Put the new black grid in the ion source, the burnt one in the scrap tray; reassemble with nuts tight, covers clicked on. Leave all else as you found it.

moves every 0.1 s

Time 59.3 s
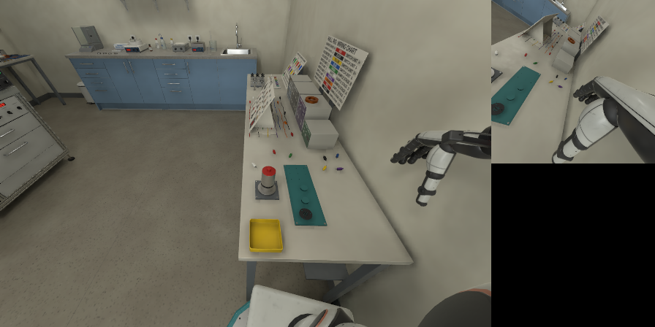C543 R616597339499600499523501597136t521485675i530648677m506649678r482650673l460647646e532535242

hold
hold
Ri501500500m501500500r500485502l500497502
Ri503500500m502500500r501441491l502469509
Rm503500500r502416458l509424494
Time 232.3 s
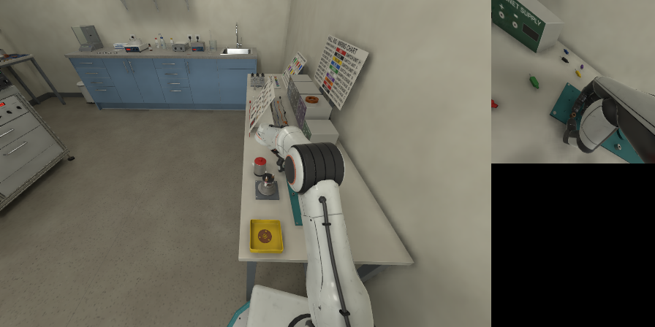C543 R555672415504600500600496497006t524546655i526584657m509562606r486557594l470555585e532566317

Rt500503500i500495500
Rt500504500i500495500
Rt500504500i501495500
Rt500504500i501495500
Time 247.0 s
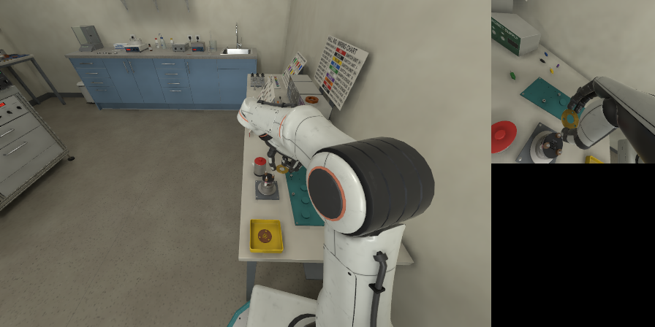C543 R533633386501600500600499498048t521530677i533599678m509600678r486559584l469558576e530542285

R464512498
R478514499
R489511499
R497504499
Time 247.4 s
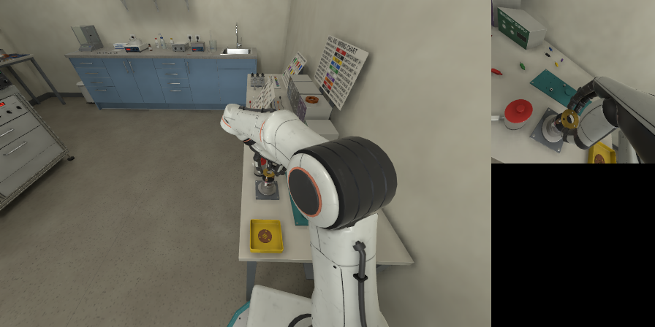C543 R522638385501600500600499498048t521530677i533599678m509600678r486559584l469558576e526544288

R500501499
hold
hold
hold
hold
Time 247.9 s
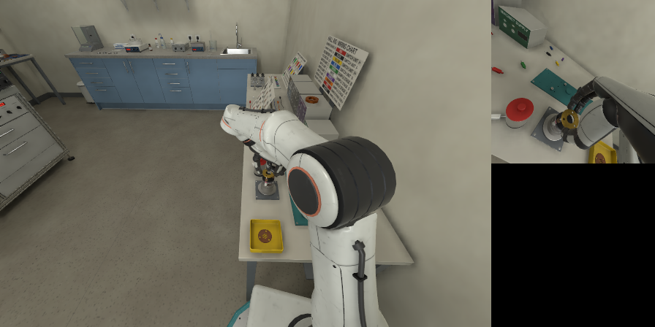C543 R522639385500600500600500498048t521530677i533599678m509600678r486559584l469558576e525545288

R503500500
R503501501
R502502500
R501501499
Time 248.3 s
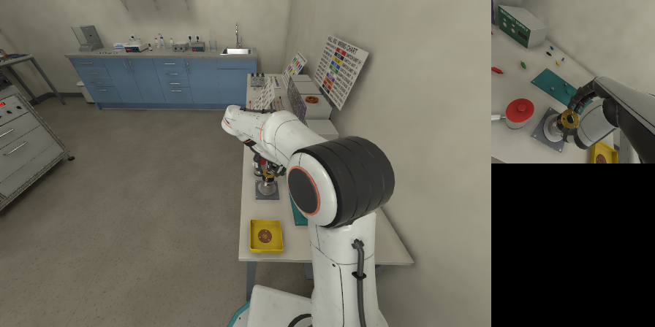C543 R522640386500600500600500498048t521530677i533599678m509600678r486559584l469558576e526545289

R501501499
hold
R500501499
R500501499
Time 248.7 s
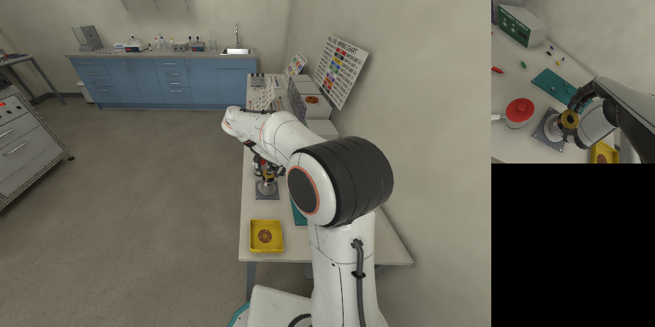C543 R522641386500600500600500498048t521530677i533599678m509600678r486559584l469558576e525545289

R501502499
R501503499
R501504499
R501503498
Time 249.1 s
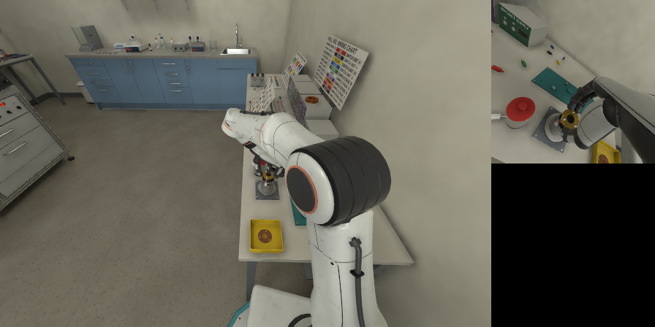C543 R522643386500600500600500498048t521530677i533599678m509600678r486559584l469558576e525545290

hold
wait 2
Rt501504500i500498500
Rt500501500i500499500m500499500
R500498499t500499500i500501500m500501500
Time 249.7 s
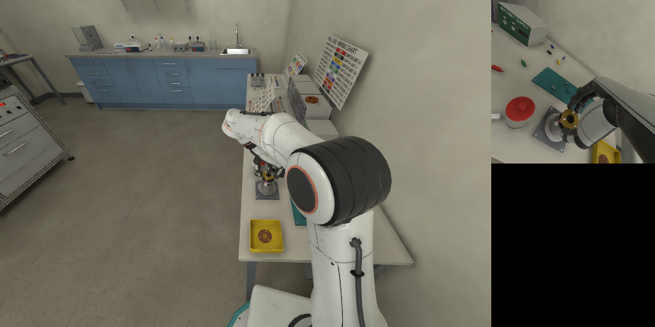C543 R522643386500600500600500498049t522530677i534599678m509600678r486559584l469558576e525545290

Rt500499500i500501500m500502500
Rt500498500i500502500m500502500
Rt500498500i500503500m500503500
Rt500495500i500507500m500505500r500499502l500500501
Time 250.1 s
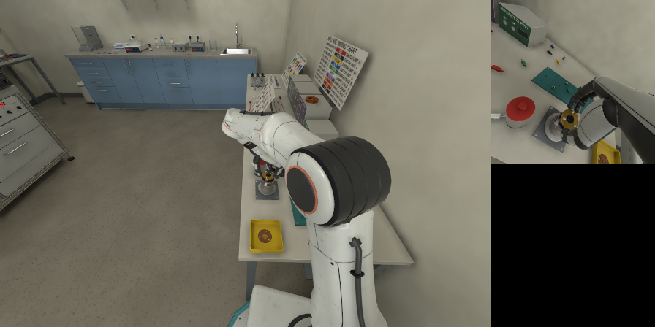C543 R522642386500600500600500498053t521528677i534601678m509603678r486559584l469558576e525545290

Rt500497500r500498504l500499502
Rt500499500r500499507l500500504
R501499499r500499506l500500504
Rr500500503l501500502
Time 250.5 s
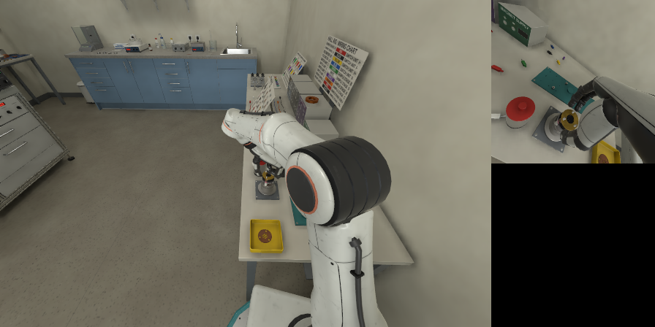C543 R522642386500600500600500498060t521525677i534607678m509607678r486557590l469557580e525545290

Rr500500503l501500502
R501498499l501500502
R501494499r500500502
R501489499l500499501
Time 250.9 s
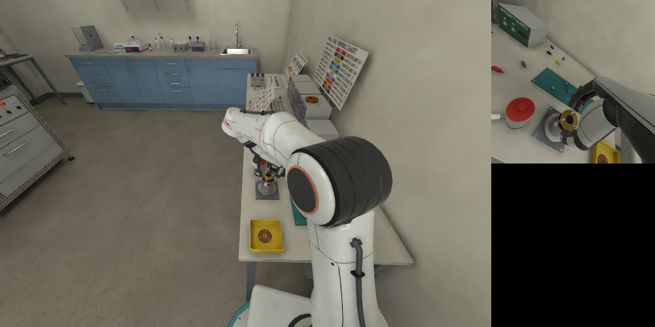C543 R522641386500600500600500498060t521526677i534607678m509607678r486557593l469557583e525545289

R502484498l500499501
R503482498
R507484497l501499501
R510489496
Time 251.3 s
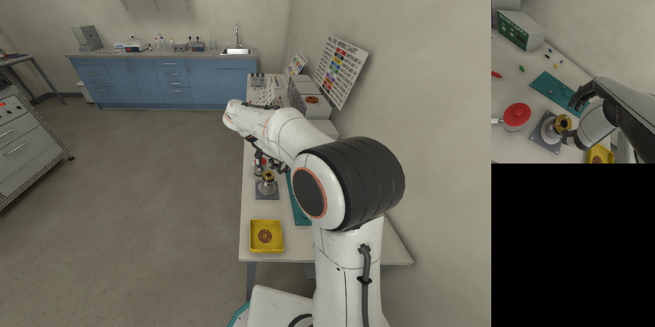C543 R524634385500600500600500498060t521526677i534607678m509607678r486557594l469556584e527544287

R507494496l501499501
hold
R500500499500500499500
hold
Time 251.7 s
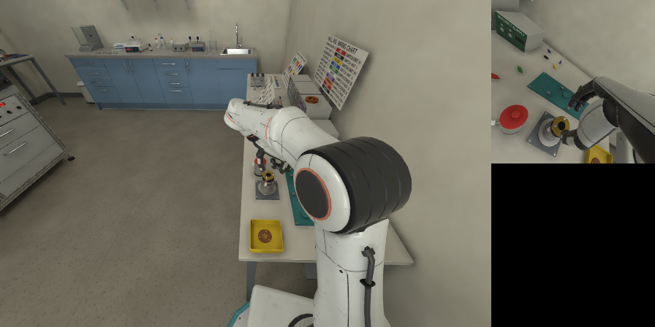C543 R525634385500600500600500498060t521526677i534607678m509607678r486557594l470555584e527543286

R501499499
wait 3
R502499499
hold
hold
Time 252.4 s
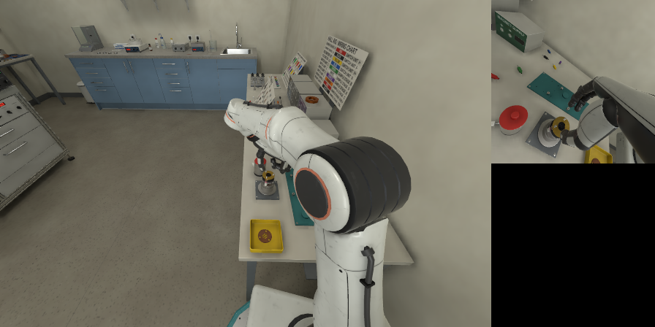C543 R526634385501600500600499498060t521526677i534607678m509607678r486557594l470555584e527543286

hold
Rt500499500i500502500m500499500
Rt500490501i498512502m499488495
Rt500476502i494527502m498468472
Rt500466500i492530500m499458445
Rt500470497i492525496m501470437
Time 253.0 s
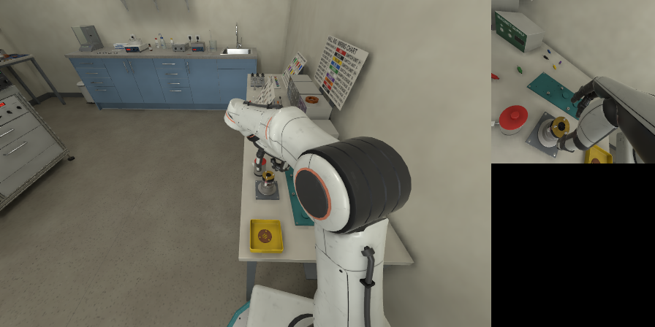C543 R526634385501600500600499498080t521502679i528633681m507573648r486557594l470555584e527543286

Rt500482496i493515496m502489460
Rm501499484
Rm500500495
hold
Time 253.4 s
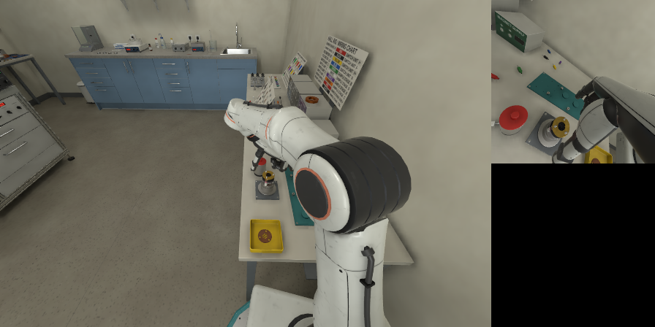C543 R526634385501600500600499498099t521485675i521648676m509562607r486557594l470555584e527543286

Rm500500498
hold
R502499498t500509502i500491502
R509499496t500515502i500485502
R518499493t500516501i500484501
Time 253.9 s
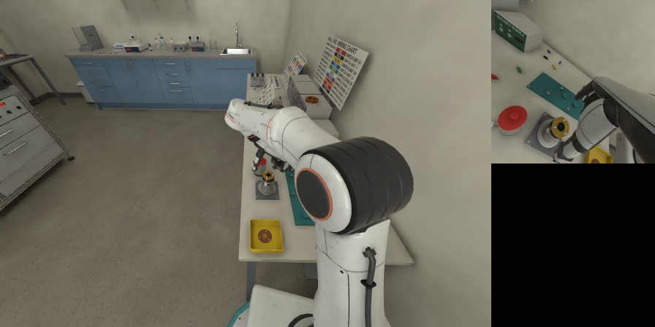C543 R527634384501600500600499498087t521492677i521639678m509562605r486557594l470555584e528543286

R529498489500500500500t500512500i500488500
R538499486500500499500t500510500i500489500
R543502484t500512500i500488500
R541506485t500512500i500488500
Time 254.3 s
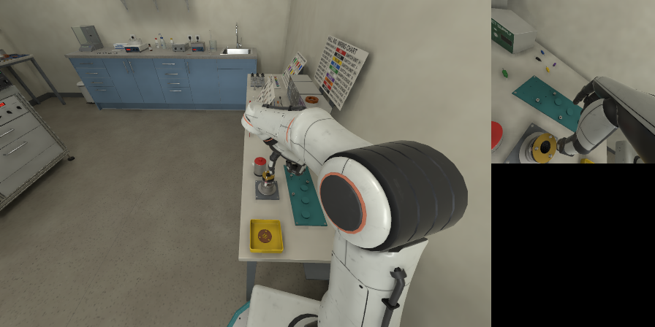C543 R542634379501600500600499498063t521508677i522623678m509562605r486557594l470555584e533539279

R531516488500501498500t500510500i500489497
R520528492t500509498i500488488
R510542496t500509492i501488481
R503550499500500498500t500510485i502489482
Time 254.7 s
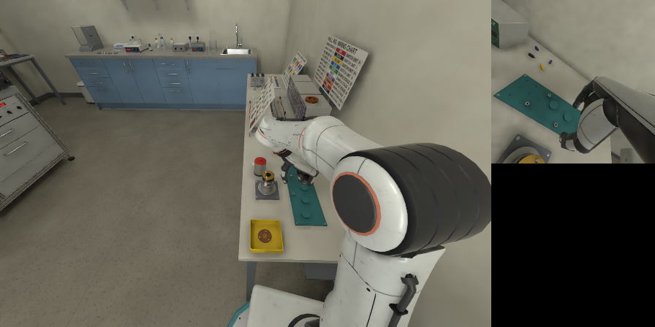C543 R552646376502600500600498498040t521522674i522605666m509562605r486557594l470555584e535539279

R500548499t501507486i502490490
R500541499i501495497
R500530499501501499500t502506492i501496500
R500519499t502511494i501497500
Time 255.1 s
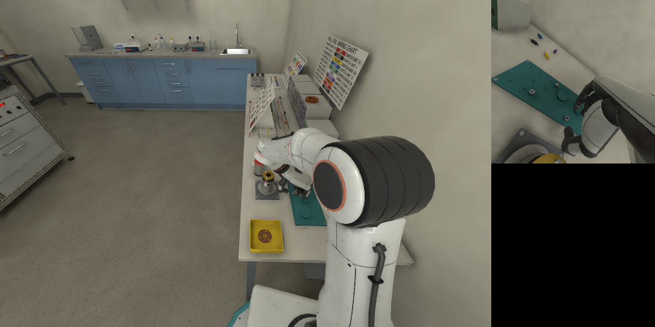C543 R552665376504600499600496497028t523530660i524597657m509562605r486557594l470555584e533543288

R500509499t499502500i500498499m500500499r500500499l500500499
Rt499500500i500497499m500500496r500500496l501501497
Rt500499498i500499500m500500501r500500501l500500501
Rm500500502r500500501l500500501
